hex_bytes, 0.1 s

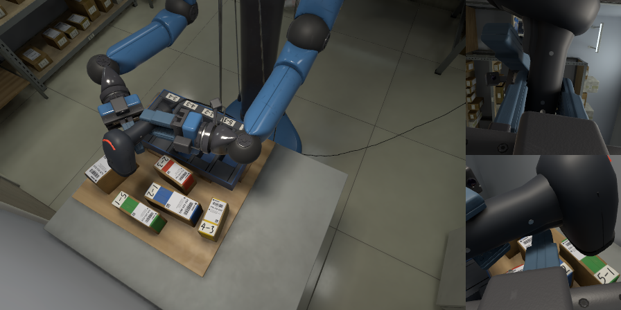R -242 550 313, 45 26 -86, -87 -11 -49, 0. L -208 505 353, -96 -4 29, 7 -99 10, 36. Base. Camera 1604, -3 89 46, 100 4 0

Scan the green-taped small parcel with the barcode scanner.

84A7968DB800800800FFF84E7FB714800800800FFF800800800
